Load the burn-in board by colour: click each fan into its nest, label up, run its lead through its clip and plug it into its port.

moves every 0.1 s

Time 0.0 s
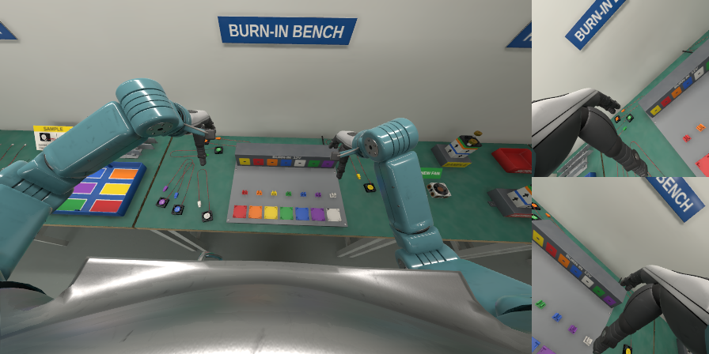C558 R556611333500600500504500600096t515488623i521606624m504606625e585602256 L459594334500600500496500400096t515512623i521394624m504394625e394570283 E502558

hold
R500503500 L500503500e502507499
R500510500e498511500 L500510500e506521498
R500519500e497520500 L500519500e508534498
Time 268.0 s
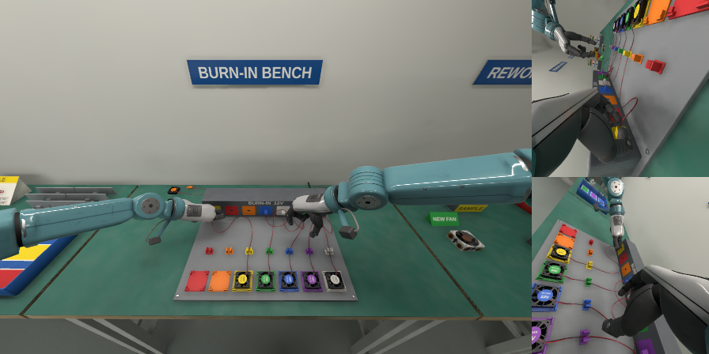C537 R526606328497600502418497558034t515513624i515580625m506544574e606529283 L454623352507581559400508501002t518466606i518440608m507457574e386555276 E500537

Lt500497500i500504500
hold
Lt500499500
Lt500501499i500503499
Lt501492495i502511494m500500498
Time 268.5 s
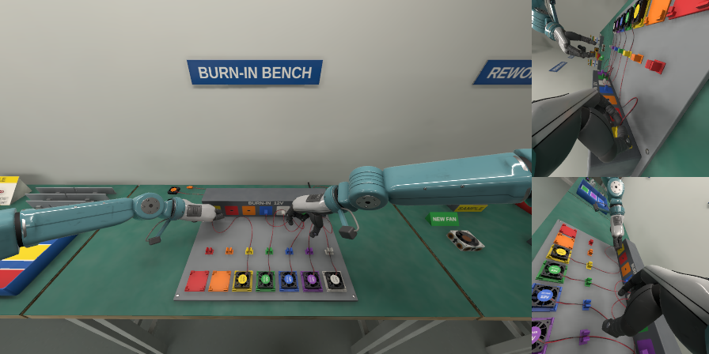C537 R526606328497600502418497558034t515513624i515580625m506544574e606529283 L454623352507581559400508501000t518464606i518443608m507457574e386555276 E500537

Lt500501500i500501500m499500500
L500500503t500500501i500497501
L500500506t499501502i499495502e504500504
L500500508t500500501m500500501
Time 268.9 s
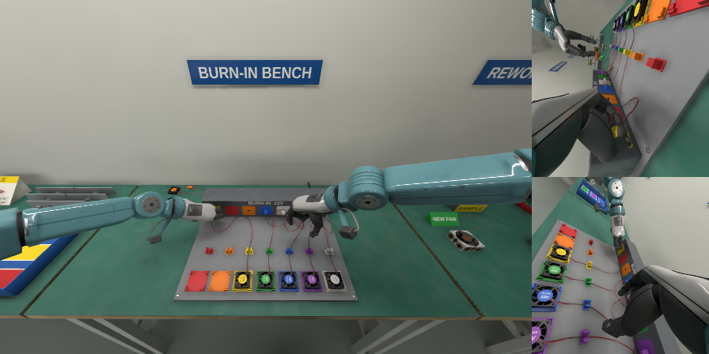C537 R526606328497600502418497558034t515513624i515580625m506544574e606529283 L454623353507581558400508501000t518462606i519444607m506457574e387555277 E500537

R500500500 L499500509
L498499511t499501501
L497498512
L497496514502499500500t498501501
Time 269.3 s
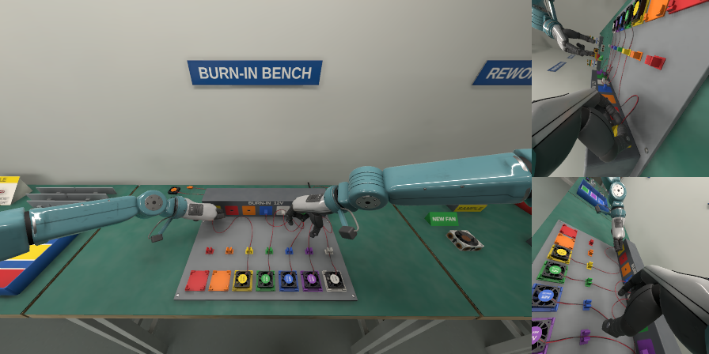C537 R526606328497600502418497558034t515513624i515580625m506544574e606530283 L455624354508582557400508502000t519462606i519444607m506457574e388556278 E500537

L496495516
L495495517t497502502i499499502
L495495518t497501501i499500501
Lt498496498i500504499m500500498
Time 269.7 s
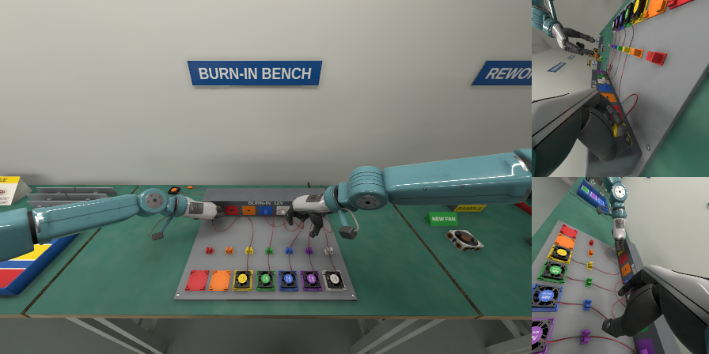C537 R526606328497600502418496558034t515513624i515580625m506544574e606530283 L454624356508581558400508503000t518463606i519445605m506457574e388557279 E500537

L496497514t500497498i500501501m500500497
L497497508
L498497501m500500498
L499498497t499501500i499498502m500500499
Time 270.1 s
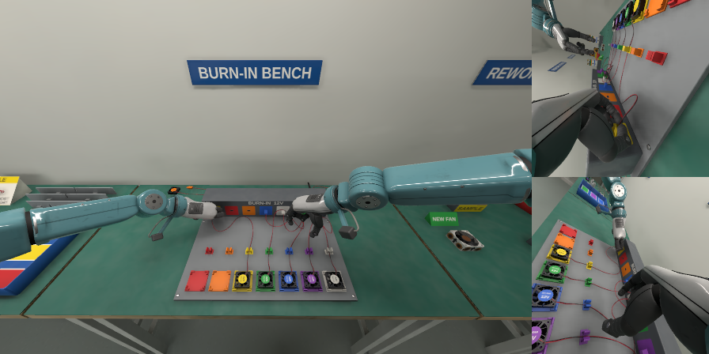C537 R526606328497600502419497558034t515513624i515580625m506544574e606530283 L454624355508581559400508502000t519462606i519445605m506457571e388556277 E500537

L500498494t499507500i498492502m500500502
L501499492t499511501i498488502
R500499500 L501499491t499510502
R500496500 L501497494498500500500t499506500m500500502
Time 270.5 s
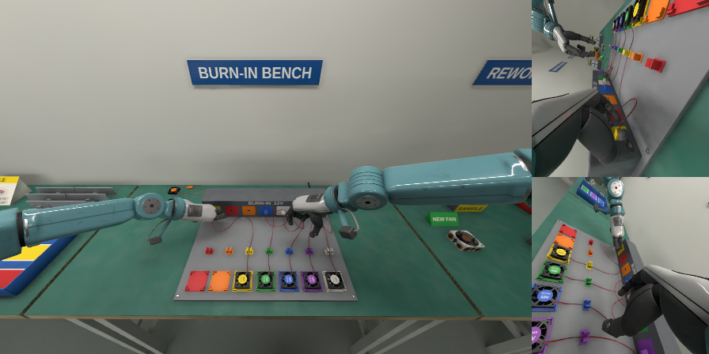C537 R526606328497600502418497558034t515513624i515580625m506544574e606529283 L454623352507580559400508501011t517471607i517434608m506457573e386555276 E500537

R500492500 L500491496497500500500m500500501
R500486500 L500482496494501500500t500501499e499483501
R500481500 L500473495492501500500
R500479500 L501464493488501500500
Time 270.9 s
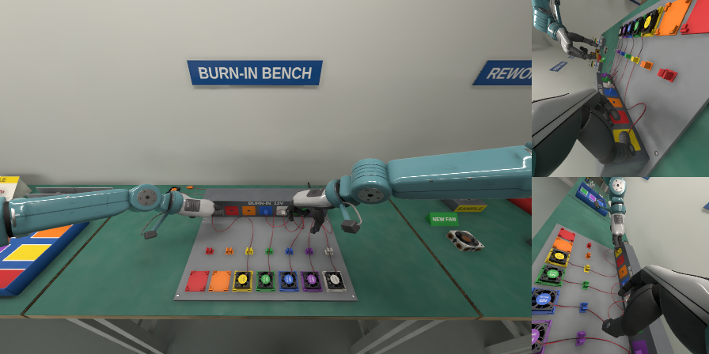C537 R526601328497600502418497558034t515513624i515580625m506544574e607527281 L455616350508585553400508501014t517474606i517433608m506457574e386548277 E500537

R501480500 L500459491485501500500
R500479501 L500455491484501500500
R500480500 L500457490484501500500e504476503
R500483500 L500465492487501500500
